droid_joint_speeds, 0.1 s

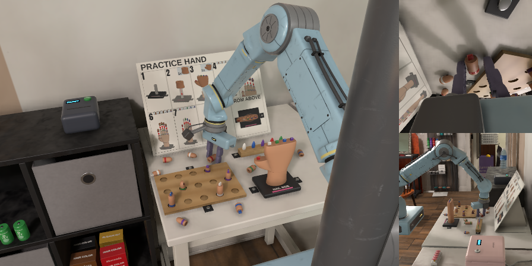R joints 3 50 16 93 -17 47 62, 602 99 15, -8 15 -99, -89 -45 0, 28. Torso joints 472. Base. Camera -216 359 608, 83 -23 -51, -28 -96 -3

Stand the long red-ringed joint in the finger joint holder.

[0.00, 0.00, 0.00, 0.00, 0.00, 0.00, 0.00, 0.61, 0.000, 0.000, 0.000, 0.00]
